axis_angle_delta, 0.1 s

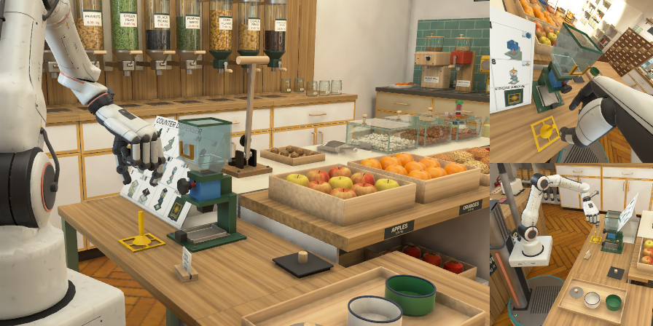R 547 245 180, 3 0 -100, 36 -93 1, 30, tips 21 31 177, 22 102 178, 9 61 105, -14 57 94, -30 56 85. Base. Camera -333 -707 515, 79 57 -23, 58 -81 1

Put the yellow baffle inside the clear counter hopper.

position: 0.0 0.6 -3.8; rotation: 0.01 0.28 0.96 5.2; gripper: 3.0; thumb: 0.0 0.0 0.0; index: 0.0 0.0 0.0; middle: 0.0 0.0 0.0; ring: 0.0 0.0 0.0; little: 0.0 0.0 0.0
